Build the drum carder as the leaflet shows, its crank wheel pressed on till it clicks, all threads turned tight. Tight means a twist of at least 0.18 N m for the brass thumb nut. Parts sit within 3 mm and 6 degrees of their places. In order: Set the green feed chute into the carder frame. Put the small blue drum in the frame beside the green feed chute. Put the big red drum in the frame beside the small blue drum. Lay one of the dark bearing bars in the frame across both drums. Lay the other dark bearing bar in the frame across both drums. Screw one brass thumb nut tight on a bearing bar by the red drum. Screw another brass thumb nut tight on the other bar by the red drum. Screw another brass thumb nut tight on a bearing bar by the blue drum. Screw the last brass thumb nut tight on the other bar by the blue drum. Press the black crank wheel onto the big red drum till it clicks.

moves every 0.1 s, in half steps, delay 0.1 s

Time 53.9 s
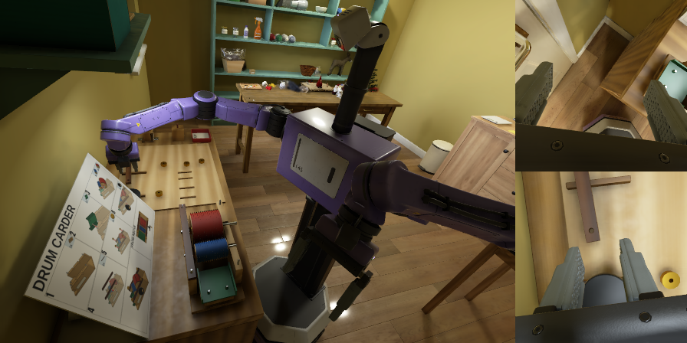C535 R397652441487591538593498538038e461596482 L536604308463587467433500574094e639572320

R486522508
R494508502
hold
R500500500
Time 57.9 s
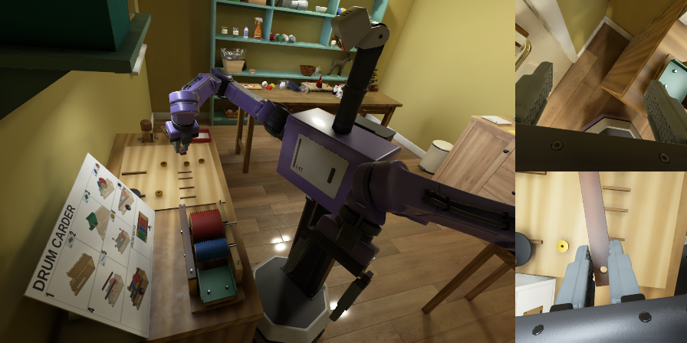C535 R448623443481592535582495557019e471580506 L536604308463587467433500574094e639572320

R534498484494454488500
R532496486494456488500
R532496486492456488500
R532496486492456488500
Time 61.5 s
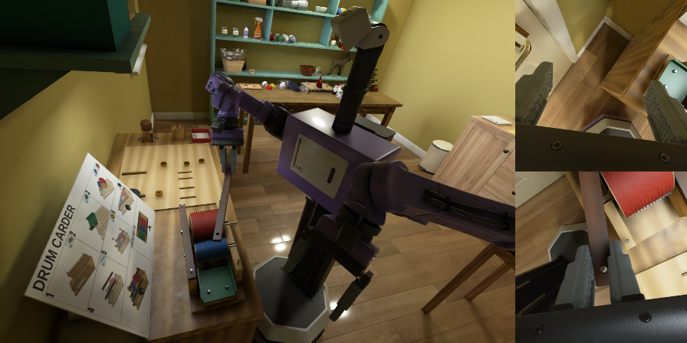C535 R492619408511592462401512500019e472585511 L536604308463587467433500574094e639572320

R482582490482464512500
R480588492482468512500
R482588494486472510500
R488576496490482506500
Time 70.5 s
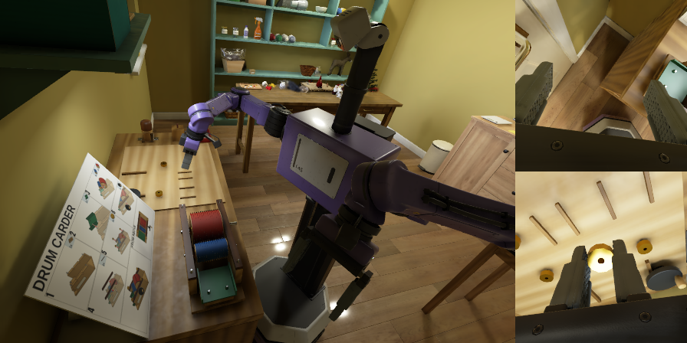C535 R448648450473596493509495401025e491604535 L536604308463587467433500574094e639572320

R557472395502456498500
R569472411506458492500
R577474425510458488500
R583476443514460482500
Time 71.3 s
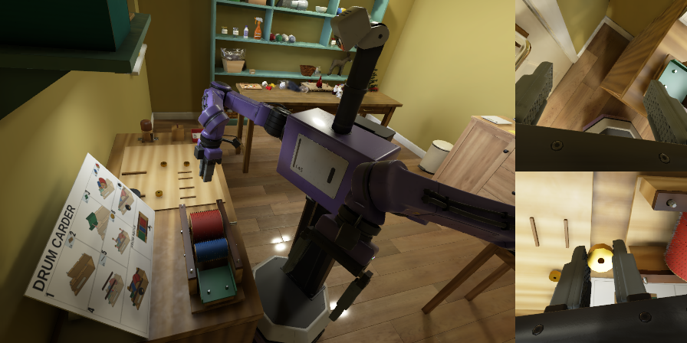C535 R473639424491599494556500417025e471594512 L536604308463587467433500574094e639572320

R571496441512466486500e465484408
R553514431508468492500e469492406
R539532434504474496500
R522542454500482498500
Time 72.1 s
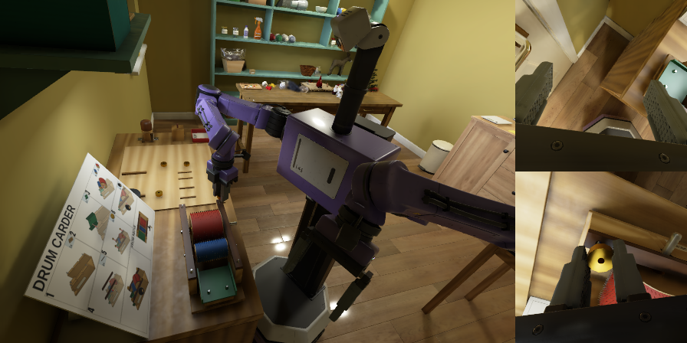C535 R487645409500600500576500434025e463591489 L536604308463587467433500574094e639572320

R500500500
hold
hold
R500504500
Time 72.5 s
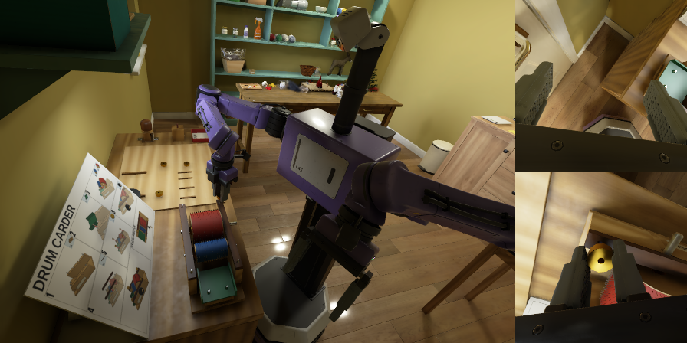C535 R487646409500600500575500434025e463592490 L536604308463587467433500574094e639572320

R498508500
R498512500
R500512500500502498500
R500512500
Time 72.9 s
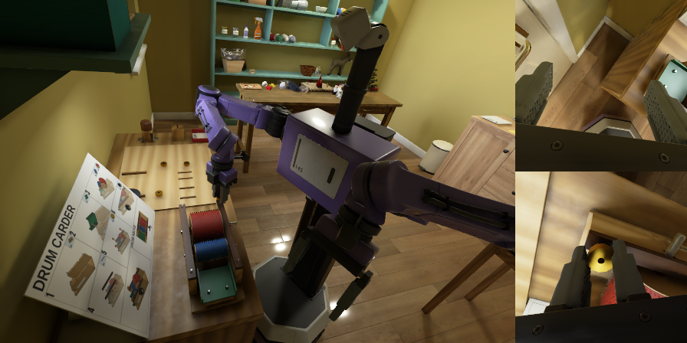C535 R486647409500600500575500434025e463592490 L536604308463587467433500574094e639572320

R500512500
R500510500
R500512500
R500508500
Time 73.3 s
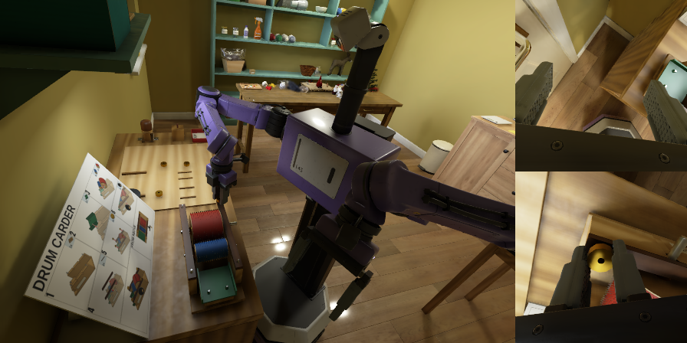C535 R486649409501600500575500434025e463593490 L536604308463587467433500574094e639572320

R500506500
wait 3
R500500500
hold
hold
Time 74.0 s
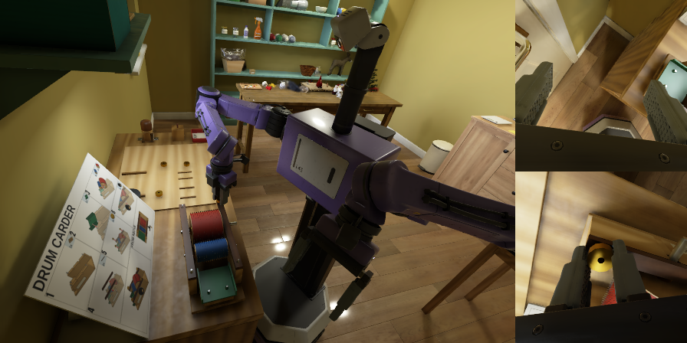C535 R486650409501600500575500434025e463593490 L536604308463587467433500574094e639572320

hold
R500502500500544500504
R500504500500590500500
R500504500500622500500
R500504500502632500500e498520496
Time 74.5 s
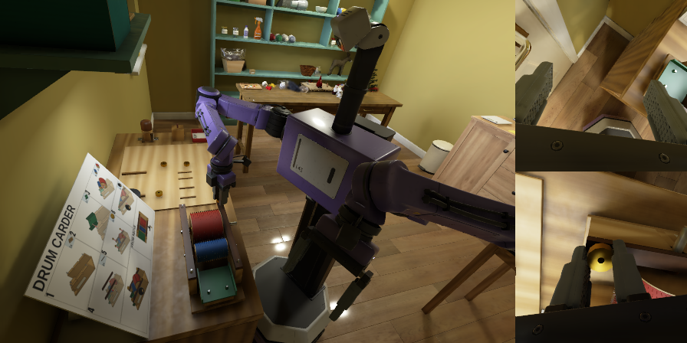C535 R486650409501600500558500419025e463594490 L536604308463587467433500574094e639572320

R500504500502634500500
R500504498502634500500
R500504498500634500500
R500504498500634500500e498524500
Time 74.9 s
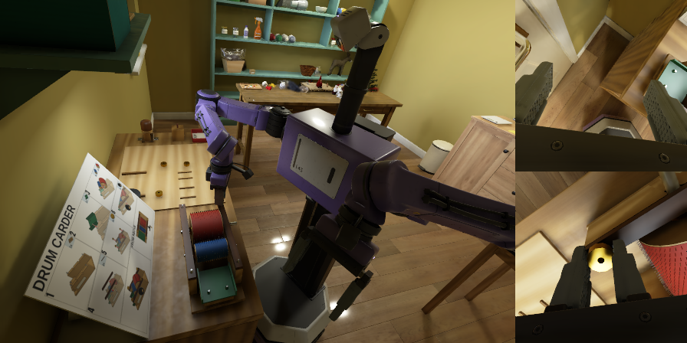C535 R486650409501600500481500402025e462597490 L536604308463587467433500574094e639572320

R500504498500634500500
R500504498500634500500
R500504498500634500500
R500504498500634500500
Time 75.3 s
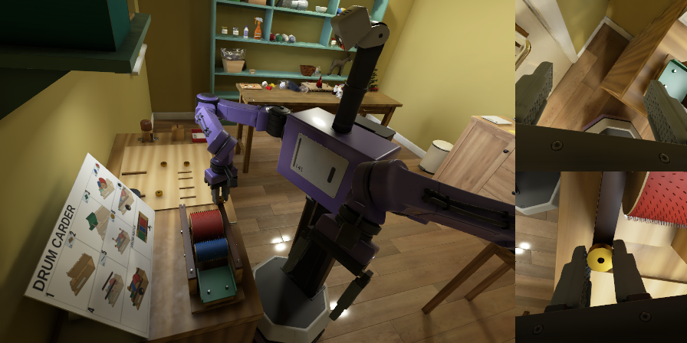C535 R486650410501600500415500447025e462600490 L536604308463587467433500574094e639572320

R500504498502634500500e500528494
R500504498502634500500
R500504498502634500500
R500504498500634500500
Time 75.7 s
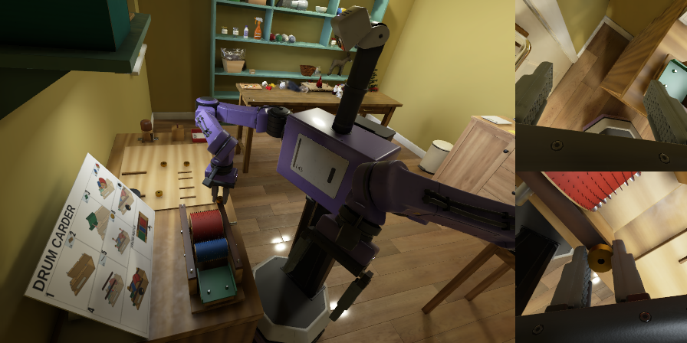C535 R486650409500600500403500525024e462604489 L536604308463587467433500574094e639572320

R500504498500634500500
R500504498500634500500
R500504498500634500500e502530498
R500504498500634500500
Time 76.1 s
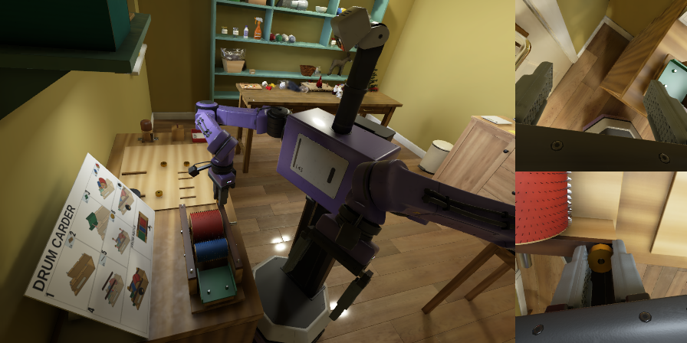C535 R486650409500600500452500588024e462607489 L536604308463587467433500574094e639572320

R500504498502634500500
R500504498502634500500
R500504498502634500500e504534492
R500504498500634500500
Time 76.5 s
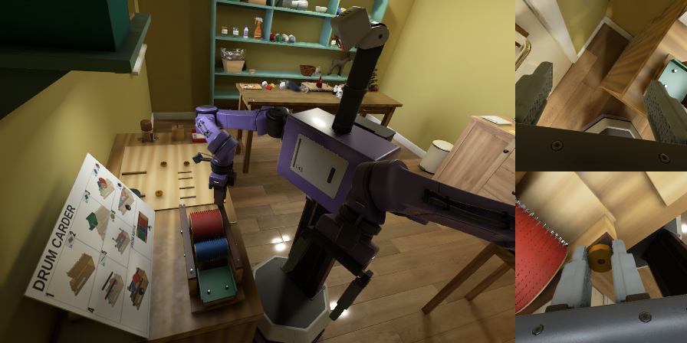C535 R486650409500600500531500595024e463612488 L536604308463587467433500574094e639572320

R500504498500636500500
R500504498500628500500
R500504498500590500500
R500504498500538500510
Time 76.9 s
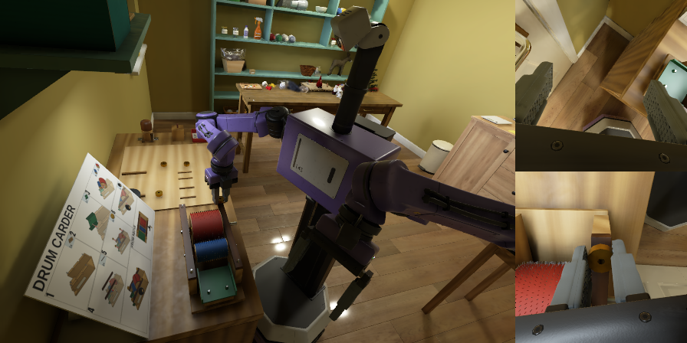C535 R486650409500600500591500542024e463617487 L536604308463587467433500574094e639572320

R500504498500470500500
R500502498500418500500
R500498500500386500500
R500498502500376498500
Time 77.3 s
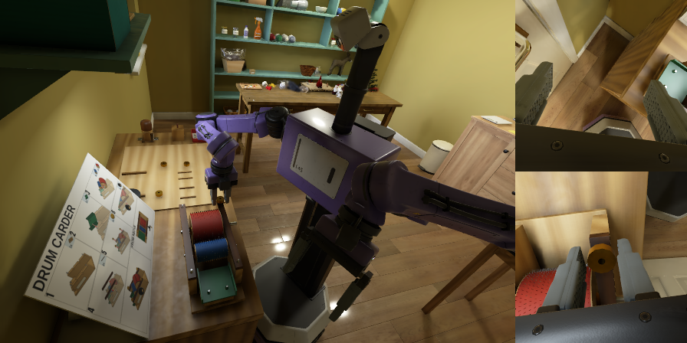C535 R486651409500600500589500545034e463617487 L536604308463587467433500574094e639572320

R500500502500374498500e496476506
R500500500498372498500
R500500500498372500500
R500498500498372500500
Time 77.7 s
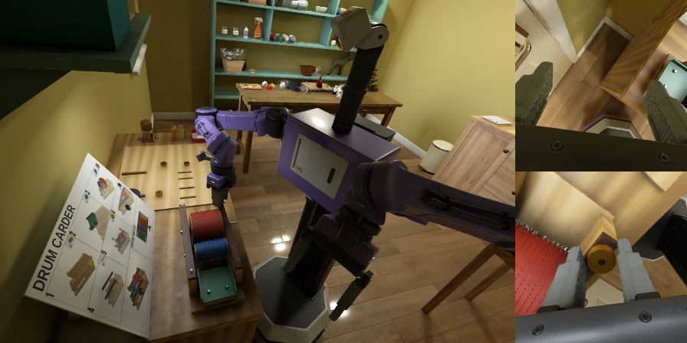C535 R487651409501600500532499595034e463612488 L536604308463587467433500574094e639572320

R500500500500372500500
R500500500500374500500e498482504
R500500500500374500500
R500500500498374500500
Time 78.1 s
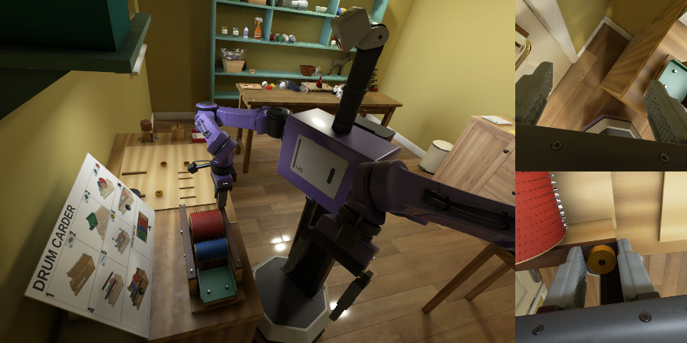C535 R487651409500600500456500590034e462608488 L536604308463587467433500574094e639572320

R500500500498372500500
R500498500500372500500
R500498500500372500500
R500500500500372500500e500484502
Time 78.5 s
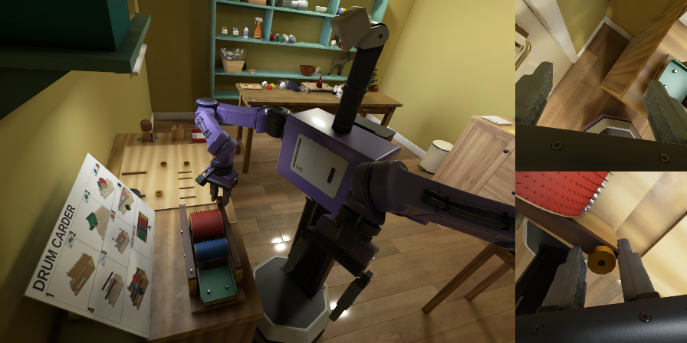C535 R487651409500600500405500532034e462604489 L536604308463587467433500574094e639572320

R500500500500374498500
R500500500500374498500
R500500500500372500500
R500500500498372500500e502486500
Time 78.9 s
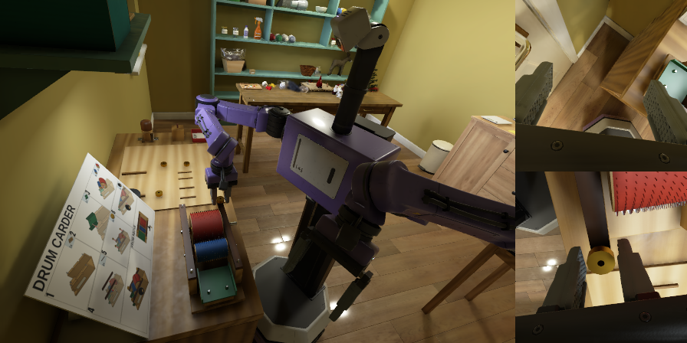C535 R486650409500600500410501456034e462600489 L536604308463587467433500574094e639572320

R500500502500372500500
R500500500500372498500
R500498500500372500500
R500500500500380500500
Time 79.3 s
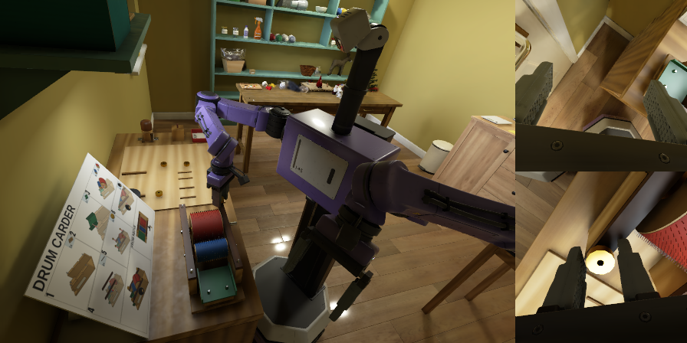C535 R486651409500600500468500405034e462597489 L536604308463587467433500574094e639572320

R500500500500416500500
R500500500500466498486
R500500500500532500500e498512502
R500500500500584500500
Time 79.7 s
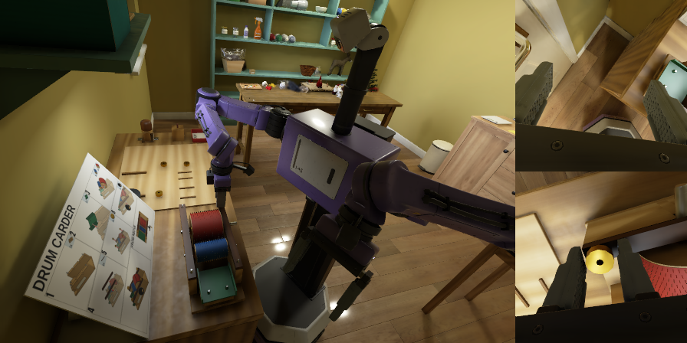C535 R487651409500600501522500402025e462595489 L536604308463587467433500574094e639572320

R500500500500618500500
R500500500500628500495
R500500500500630500500
R500500500500630500500e498524500
